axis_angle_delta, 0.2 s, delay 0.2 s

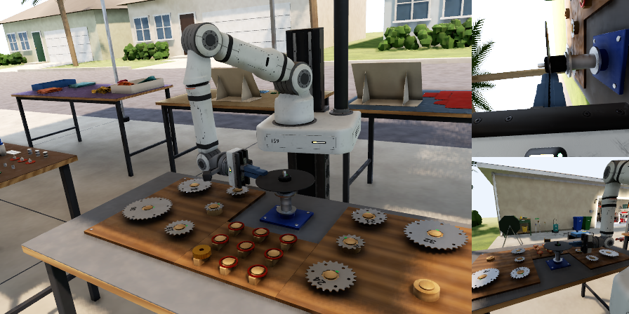R 474 16 107, 37 93 -1, -1 -1 -100, 1. Base. Camera 1446 383 514, -86 -40 -32, -39 92 -9

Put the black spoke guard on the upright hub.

position: -0.1 0.0 -2.0; gripper: 0.0
base: 0.0 0.0 0.0
